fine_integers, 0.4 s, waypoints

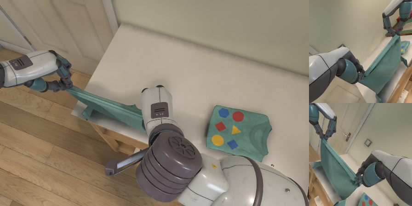R 556 -90 1137, 18 9 -98, 88 44 21, 0, tips 21 48 154, 31 64 155, 6 60 152. L 547 181 1134, 19 -9 -98, -89 40 -21, 0, tips 21 -49 153, 31 -63 155, 6 -63 154. Base. Camera 361 -210 1743, 34 21 -92, 40 -91 -6
55635,-8965,113680,15906,25676,2656,0,2075,4771,15356,3082,6387,15481,591,6005,15229,54713,18071,113369,-16385,25352,-2746,0,2070,-4879,15327,3056,-6329,15498,646,-6341,15385,0,0,0

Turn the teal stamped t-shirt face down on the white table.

54093,-8899,119196,16043,25812,2203,9,2589,8222,13795,2884,4133,14382,668,5270,14827,53376,18136,118853,-16655,25360,-2384,0,2561,-8297,13772,2829,-4059,14430,712,-5307,14844,57,-5,1
